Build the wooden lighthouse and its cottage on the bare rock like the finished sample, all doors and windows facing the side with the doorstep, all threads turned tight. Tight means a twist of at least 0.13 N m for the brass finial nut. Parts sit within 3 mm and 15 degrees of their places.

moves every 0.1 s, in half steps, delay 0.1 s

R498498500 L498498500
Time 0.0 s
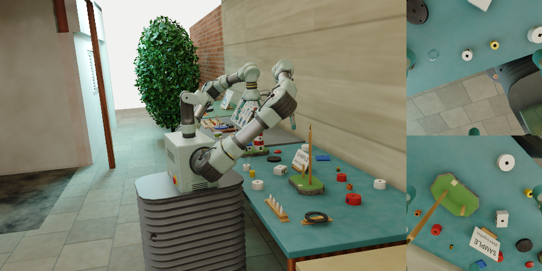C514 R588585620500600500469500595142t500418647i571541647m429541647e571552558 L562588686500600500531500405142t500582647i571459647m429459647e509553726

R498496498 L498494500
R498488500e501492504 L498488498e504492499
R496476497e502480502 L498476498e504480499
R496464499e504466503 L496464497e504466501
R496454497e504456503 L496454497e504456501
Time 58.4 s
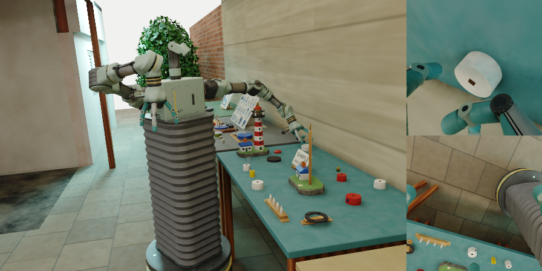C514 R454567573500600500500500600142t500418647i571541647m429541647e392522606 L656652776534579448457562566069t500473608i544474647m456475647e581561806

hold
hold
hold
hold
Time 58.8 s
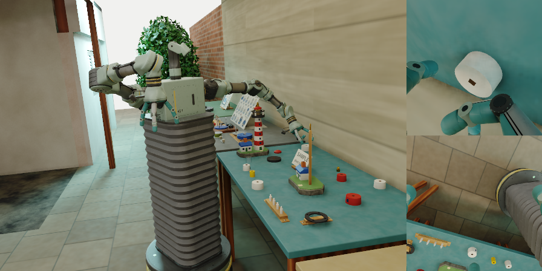C514 R454567573500600500500500600142t500418647i571541647m429541647e392522606 L656652776534579448457562566076t500473608i548472647m452472647e581561806

Lt500500497
Lt500500496
hold
L496496500
hold
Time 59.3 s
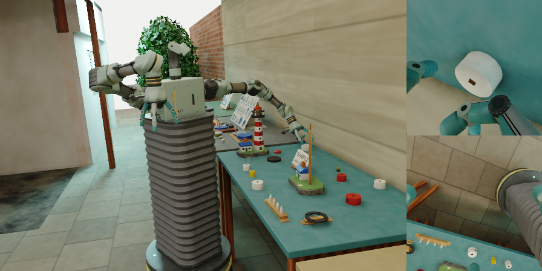C514 R454567573500600500500500600142t500418647i571541647m429541647e392522606 L656652776534579448457562566076t500473604i548472647m452472647e581561806

hold
Lt500500501
L498500502
L498516504t500500502
L497536506
L496546504t500500502
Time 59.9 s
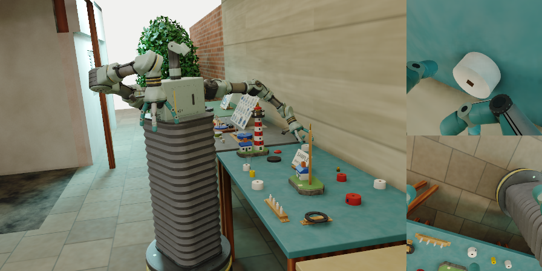C514 R454567573500600500500500600142t500418647i571541647m429541647e392522606 L656656777534579448457562566076t500473606i548472647m452472647e582563804

L496544502t500500502
L496528500t500500501
Lt500500498
hold
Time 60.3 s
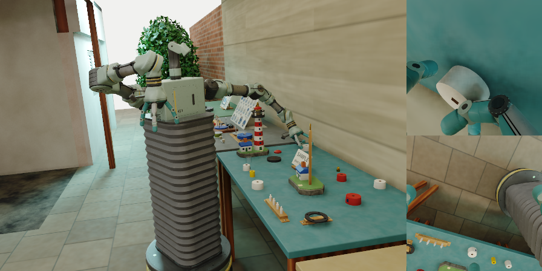C514 R454567573500600500500500600142t500418647i571541647m429541647e392522606 L656661777534579448457562566076t500473606i548472647m452472647e584567801

Lt500502497
Lt500501498
Lt500500499i491506500m509505500
Lt500499501i484509500m515509500
Lt500499502i485509500m515509501
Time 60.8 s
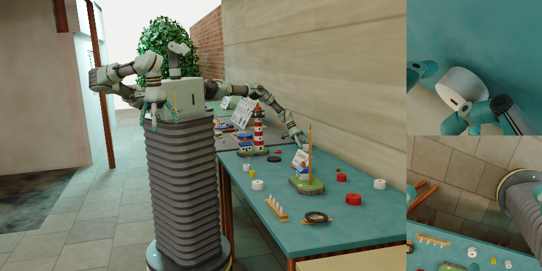C514 R454567573500600500500500600142t500418647i571541647m429541647e392522606 L656661777534579448457562566070t500474604i544474647m455474647e584567800

Li486508500m513508500
Lt500500502i486508499m513507499
Lt500500502i485507498m515507498
Li486506498
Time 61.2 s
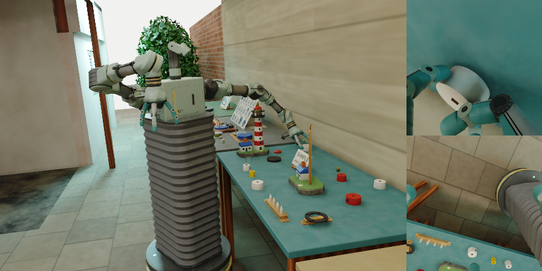C514 R453567573500600500500500600142t500418647i571541647m429541647e392522606 L656661777534578448457562566057t500473606i536481648m463481648e584567801

Lm515504498
Li486504498
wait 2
L498470502
L496438498502502500500
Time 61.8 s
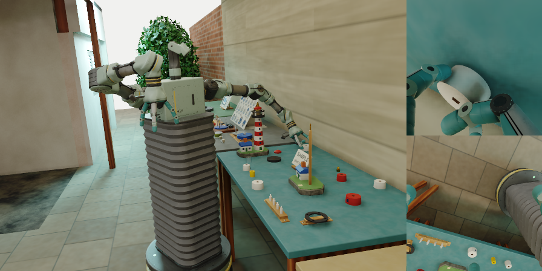C514 R454567573500600500500500600142t500418647i571541647m429541647e392522606 L656659777534579448457562566056t500473607i536483649m463482648e584567801

L489404489500516500500
L477394476500532500500
L466416463500550500500
L459446454500564500500
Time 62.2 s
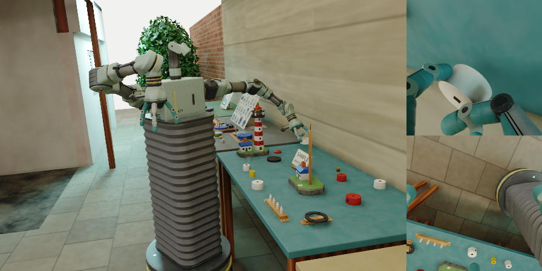C514 R453567573500600500500500600142t500418647i571541647m429541647e392522606 L652643772523579443471562573055t500473607i536483649m463483648e579558809

L454474447500572500500
L454484443500576500500
L454490443500576500500
L451490441500576502500e537518438
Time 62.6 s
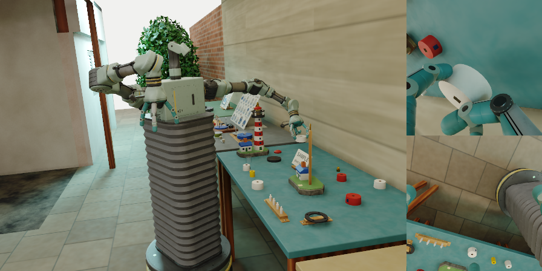C514 R454567573499600500500500600142t500418647i571541647m429541647e393522606 L645641763499579439502561579055t500473607i536483649m463483648e583560803

L451490441500576502500
L451488439500576500500
L451490439500576500500
L451492439498576500500
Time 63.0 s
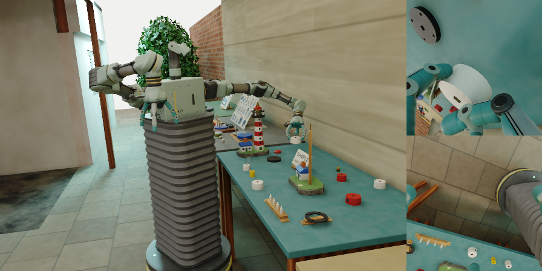C514 R454567573500600500500500600142t500418647i571541647m429541647e392522606 L636640753472579446537561570055t500473607i536483649m463483648e589563792

L451492439500576502500
L449492439500576502500
L449494437500576500500
L449494437500576500500
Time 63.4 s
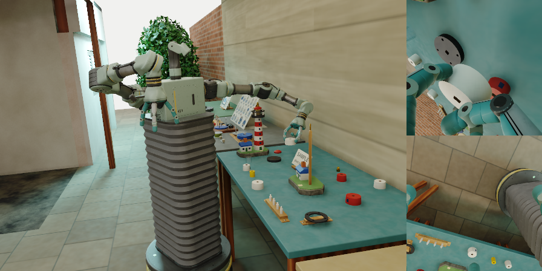C514 R454567573499600500500500600142t500418647i571541647m429541647e392522606 L627640743450579464564562546055t500473607i536483649m463483648e594564779

L449494437500576500500
L447494437500576500500
L447496437500576500500
L445496436500574500500
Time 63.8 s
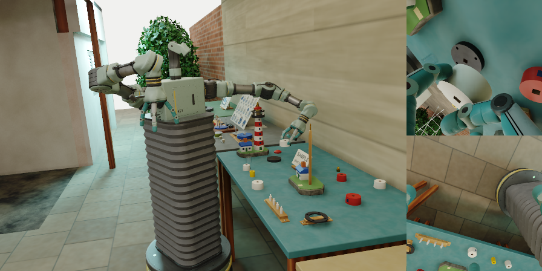C514 R454567573500600500500500600142t500418647i571541647m429541647e392522606 L617640731439579494578562508055t500473607i536483649m463483648e597563767

L445498438500574500500
L445496438500574500500e507484413
L445498440500576500500
L445498438500576500500e500492411
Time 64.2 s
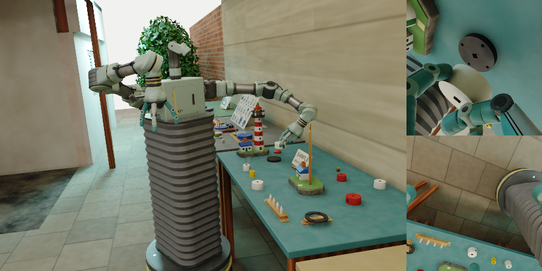C514 R454567573500600500500500600142t500418647i571541647m429541647e392521606 L608640721442579521574562473055t500473607i536483649m463483648e598560754

L445500438500576500500e495498418
L445500440500576500500e493498416
L445498440500574500500e488488413
L443500440500574500500e484486409
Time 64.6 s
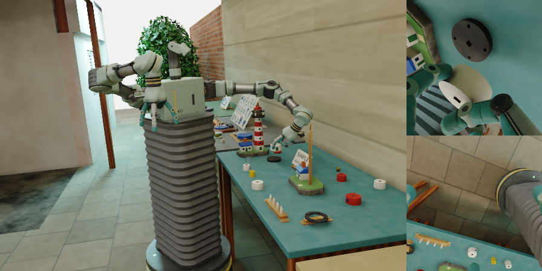C514 R453567573500600500500500600142t500418647i571541647m429541647e392522606 L601640712455579543557562446055t500473607i536483649m463483648e597558741

L443502440500574500500e480488410
L443502440500576500500
L443504442500576500500
L444502444500576500500
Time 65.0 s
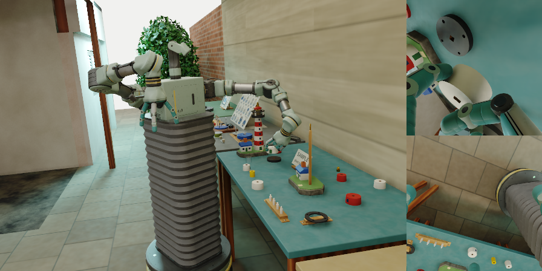C514 R453567573500600500500500600142t500418647i571541647m429541647e392522606 L592641701479579558527562426055t500473607i536483649m463483648e594556725

L446504444500574500500
L446510446500572500500
L455534455500562500500
L464560466500548500500
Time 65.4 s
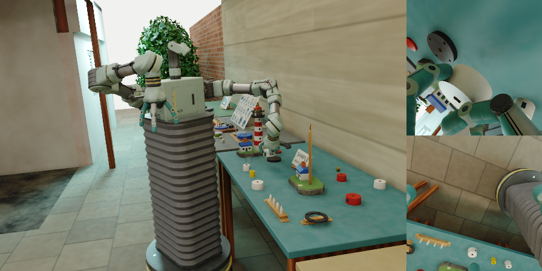C514 R453567573500600500500500600142t500418647i571541647m429541647e392522606 L583645690508578562490562422055t500473607i536483649m463483648e588555711

L478580482500528500500
L491584493
L498560502
hold
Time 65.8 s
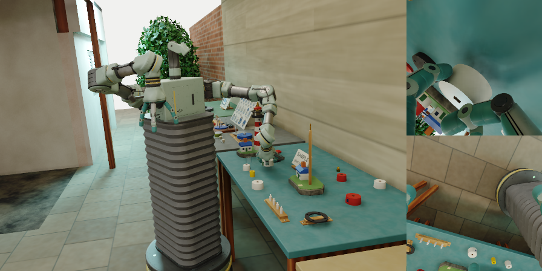C514 R453567573500600500500500600142t500418647i571541647m429541647e392522606 L581658689513578561484562424055t500473607i536483649m463483648e583564705

hold
hold
L500496502
L500498502
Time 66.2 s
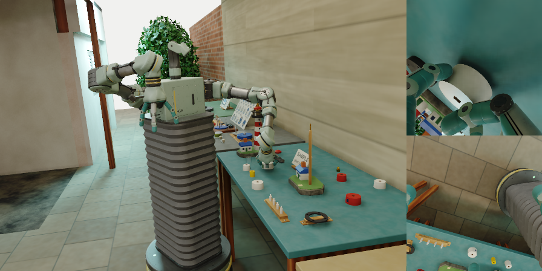C514 R453567573500600500500500600142t500418647i571541647m429541647e392522606 L581658689513578561484562423055t500473607i536483649m463483648e583565705

L500502502502500500500
L500508502
L500512504504500498500
L500510504504500498500
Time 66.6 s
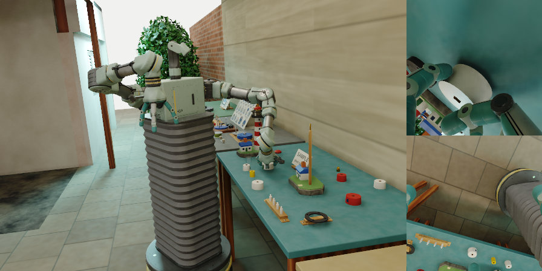C514 R453567573500600500500500600142t500418647i571541647m429541647e392522606 L581660689514577562484563424055t500473607i536483649m463483648e583566704

hold
hold
hold
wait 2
L502498504
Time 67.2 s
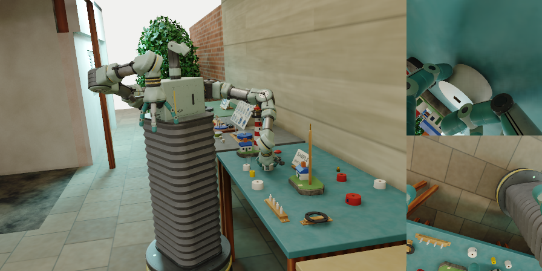C514 R453567573500600500500500600142t500418647i571541647m429541647e392522606 L581660689514577563484564425055t500473607i536483649m463483648e582567703

hold
hold
L500498504
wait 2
Li515491500m485491500
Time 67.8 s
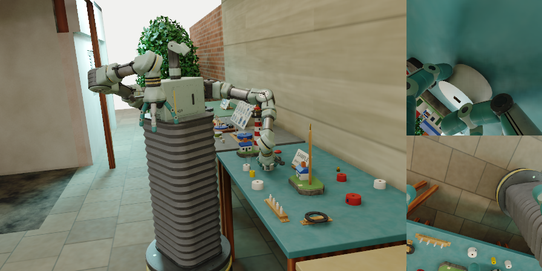C514 R453567573500600500500500600142t500418647i571541647m429541647e392522606 L581660689514577563484564425056t500473607i537483649m463483648e582567704

Li519489500m481489500
Li519489499m481489499
Li511493498m489493498
Li499498498m501498498
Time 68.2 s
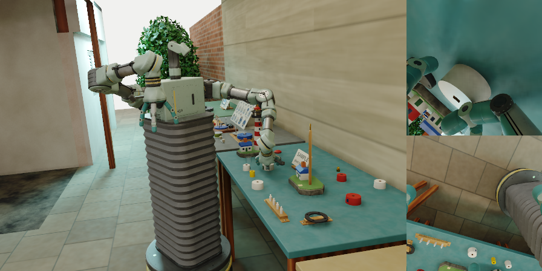C514 R453567573500600500500500600142t500418647i571541647m429541647e392522606 L581660689514577563484564425084t500473607i555472648m445472648e582567704

Li495500499m505500499
Lt500500498i494501499m506501499
Lt500500497
hold
hold
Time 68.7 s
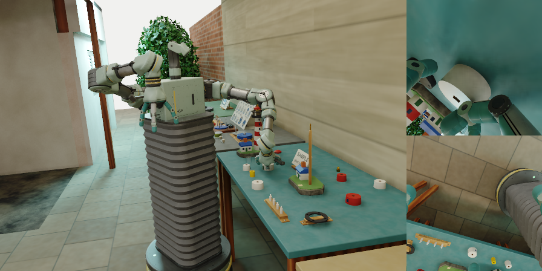C514 R453567573500600500500500600142t500418647i571541647m429541647e392522606 L581660689514577563484564425077t500473604i549473647m451472646e582567704

Rt500501499i496498500m504498500
Rt500518505i494497501m506497501 Lt500500501
Rt500529507i494496501m506496501
Rt500529506i493496501m507496501 Lt500500502
Rt500532501i493496501m507496501 Lt500500502
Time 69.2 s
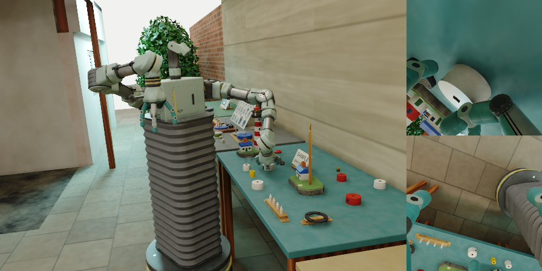C514 R453567573500600500500500600115t500448653i562536648m438536648e392522606 L581660689514577563484564425077t500473606i549473647m451472646e582567704

Rt500534496i493496500m507496500 Lt500500501
Rt500534493i493496500m507496500 Lt500500498
Rt500533487i494496499m506496499 Lt500501497
Rt500531482i494496499m506496499
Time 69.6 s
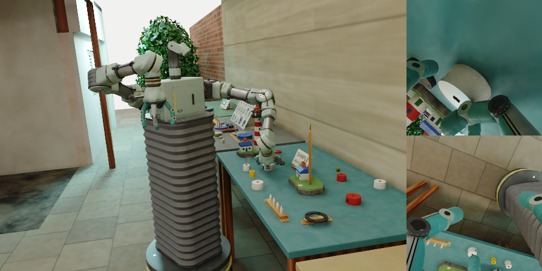C514 R453567573500600500500500600073t500491643i554531648m446531648e392522606 L581660689514577563484564425076t500474604i549473647m451472646e582567704

Rt500528479i494496499m506496499
Rt500523478
Rt500518482
Rt500514486 Lt500499501
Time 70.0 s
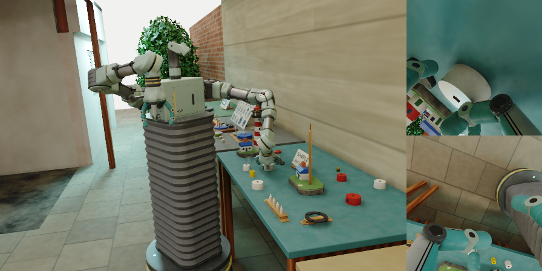C514 R453567573500600500500500600073t500520618i549528647m451528647e392522606 L581660689514577563484564425076t500474604i549473647m451472646e582567704

R503500506500502500500t500509491 L500492504
R517518522506510499500t500504492 L502462504t500499502
R533542541514520498500 L505424506496498500500t500500502
R545566560522530498500t500499497 L517390508488490503500t500500501
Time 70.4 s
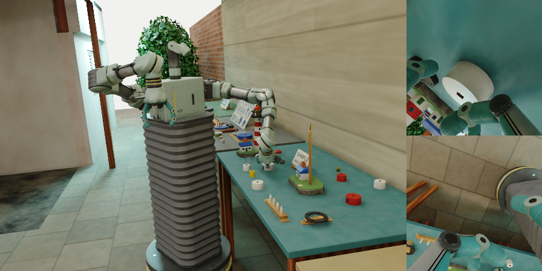C514 R456570576500600503505497600077t500527609i549528647m451528647e393523605 L582655689514577562484564425077t500473606i549473647m451472646e583563705

R552582567524536497500t500499497 L528374513480482504500t500501498
R552592569526540495500t500499496 L538370516474478505500t500501497
R552598567525542493500t500500496 L542370518472476505500
R547602563527542489500 L544372517472474503500
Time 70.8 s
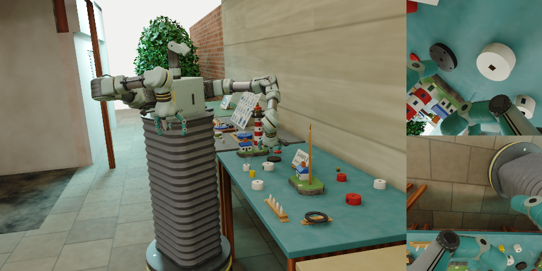C514 R465586587504598518528482594076t500526605i549528647m451528647e395534601 L587634691506585552492552415076t500474604i549472647m451472646e591546720

R545606560525542487500 L546372517472474501500
R540608556525540487500 L544372517470474501500
R538610552525540485500 L544372517470474499500
R536612550522540483500t500500501 L542372518470474499500t500499501
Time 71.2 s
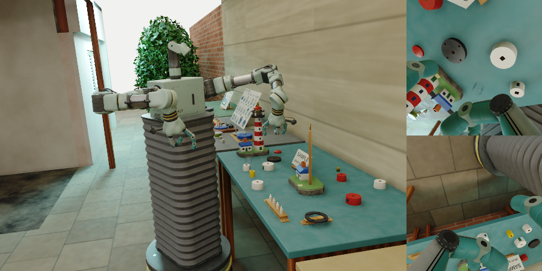C514 R473605597517594530547466581077t500526604i549528647m451528647e395548599 L595612693498593536506536407076t500474603i549472647m451472646e595533739

R535616548522542481500 L542372518472474497500
R533616549520542482500t500500502 L542372518471474495500t500499502
R533616547520540480500e485572510 L542372518471474495500t500500502
R531608545516538480500t500501502 L542374518471474493500
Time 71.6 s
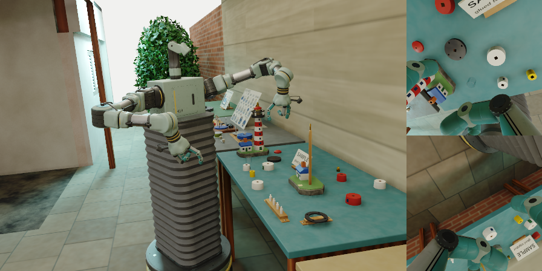C514 R481628607536586536562449560077t500526606i549528647m451528647e391562600 L604587695496599515524516404076t500474606i549472647m451472646e593525755

R526596539514534482500 L540380518473474493500t500500498
R517562526509524487500t500500498 L534394514477478492500t500500497
R507530513t500499497 L527414511481482494500
Rt500499497 L515446508
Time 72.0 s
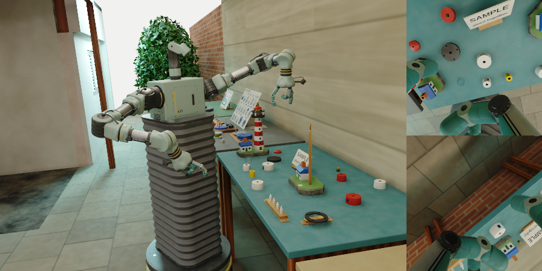C514 R484638611546581535566442548077t500526605i549528647m451528647e389570602 L609571697499600502536502407076t500474603i549473647m451472646e591520764

L507474505
Lt500500501
hold
Rt500500501 Lt500500501
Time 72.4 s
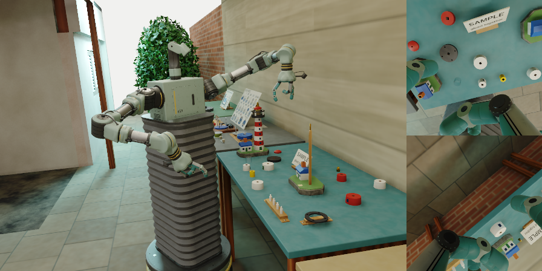C514 R484638611547581534565442548077t500526604i549528647m451528647e389570602 L610568698500600500538501407077t500473605i549473647m451472646e590519764

Lt500500502
hold
R498498500t500500502 L496496500t500500502
L496496500t500500502
Rt500501502 Lt500500501
R498498500 Lt500500498
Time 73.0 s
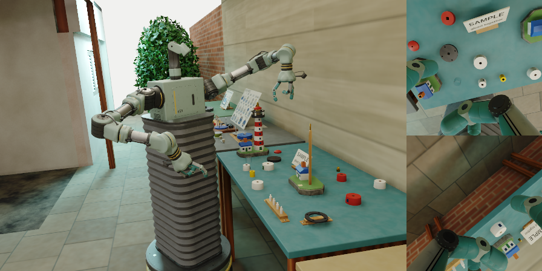C514 R484638611547581534565442548077t500526606i549528647m451528647e389570602 L610568697500600500538501407076t500474607i549473647m451472646e590519764

Rt500500498 Lt500500497
Rt500499497
hold
B500500502
B501499507
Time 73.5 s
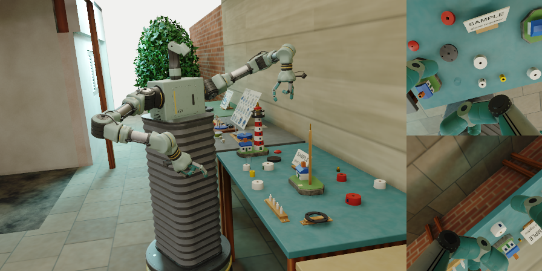C514 R484639611547581534565442549076t500526604i549528647m451528647e389570602 L610568697500600500538501407077t500473604i549473647m451472646e590519765

Lt500500501 B501497515
B502496523
Rt500500501 Lt500500501 B503495531
Lt500500502 B504493539
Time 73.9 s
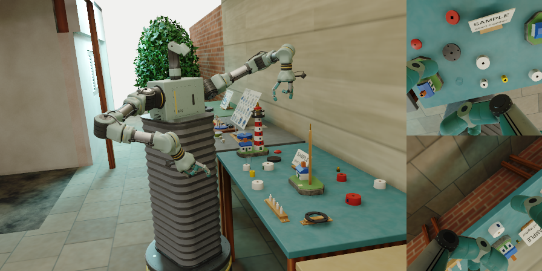C514 R490638611545581537562442553076t500526604i549528647m451528647e397570596 L611568706500600500543501410077t500473605i549473647m451472646e587519771

Rt500501502 Lt500500502 B504492546
Rt500501502 Lt500500501 B505491552
Lt500500497 B506490559
Rt500500498 B506489565
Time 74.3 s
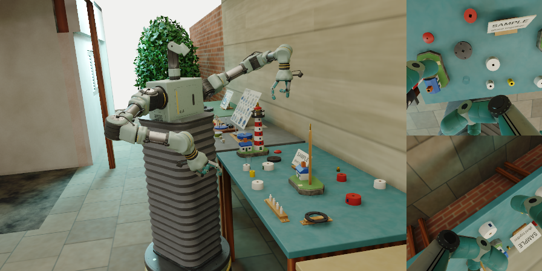C514 R504639613539581543555442560077t500527606i549528647m451528647e416570584 L611568722499600500555501416077t500473607i549473647m451472646e577519786

Rt500499497 B506488570
B507487574
B508487578
B508486581
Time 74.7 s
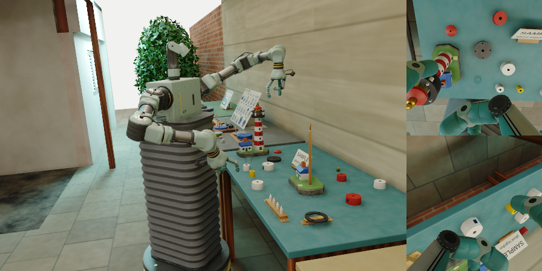C514 R527638621528581551539442571076t500526603i549528647m451528647e445570573 L606568752499600500573500432077t500473604i549473647m451472646e560519805

Lt500500501 B508486583
Rt500500501 B509486585
Lt500500502 B509486586
Rt500501502 L497498501t500500502 B508485586
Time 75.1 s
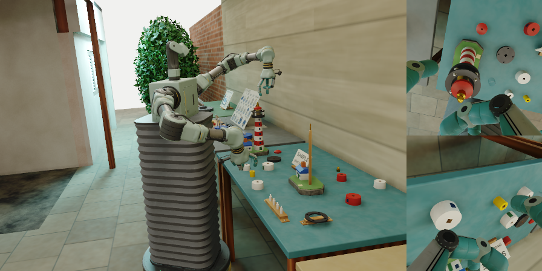C514 R547639633516581556523442578076t500526604i549528647m451528647e482570568 L595568778499600500586500449077t500473604i549472647m451472646e536519821

Lt500500502 B508485585
Rt500501502 Lt500500502 B508486583
Rt500500501 Lt500500501 B508486580
Rt500499498 Lt500500497 B508487577
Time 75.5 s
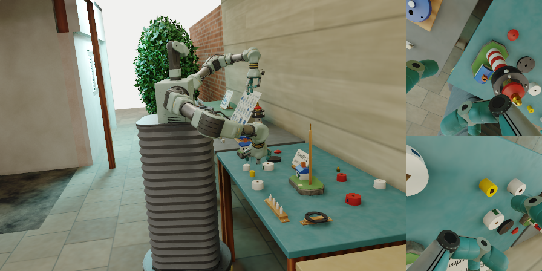C514 R565639651502581558503442581077t500527606i549528647m451528647e518570572 L576568803499600500596500472077t500473607i549472647m451472646e508519831

B507488574
B507488570
Rt500500499 Lt500501499 B506489564
B506490558
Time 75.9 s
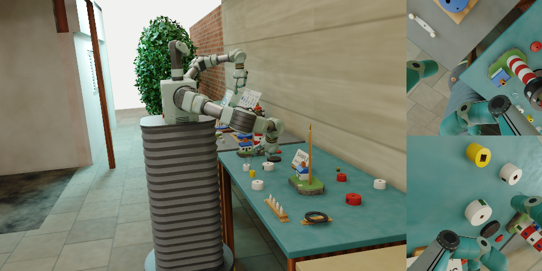C514 R577639670490581557485442580076t500526604i549528647m451528647e547570582 L556568821499600500600501493077t500473604i549472647m451472646e484519833

B505491552
Rt500500501 Lt500500501 B504492545
B503494538
Rt500500502 Lt500499502 B503495530
